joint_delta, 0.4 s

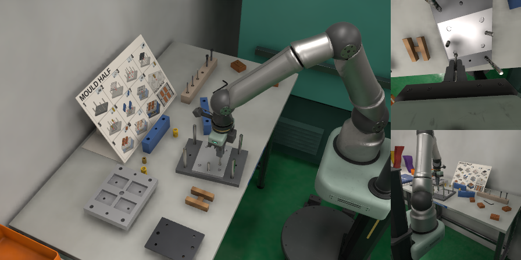R joints -40 26 -6 100 3 55 33, 456 296 981, 0 -1 -100, 0 -100 1, 5. Torso joints 509. Base. Camera 158 1128 1991, 30 -63 -72, -91 -42 0

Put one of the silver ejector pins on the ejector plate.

R500516503513503468500495 B500500500
